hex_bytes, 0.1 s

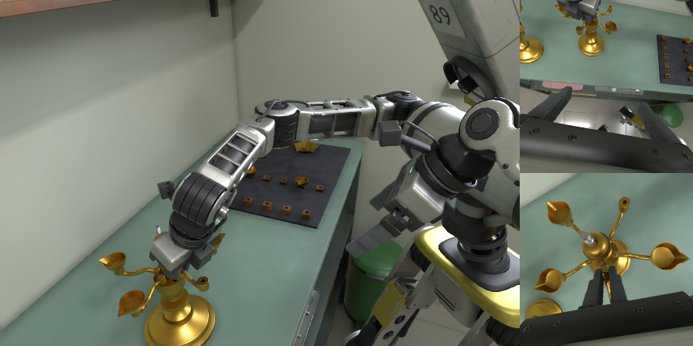R -162 472 458, -33 91 26, 62 0 78, 11. L 149 338 410, -50 82 28, 50 0 87, 110. Base. Camera 665, -2 52 86, 100 3 0

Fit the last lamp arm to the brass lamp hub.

8167FE80B800800800FFF800800800800800800000800800800
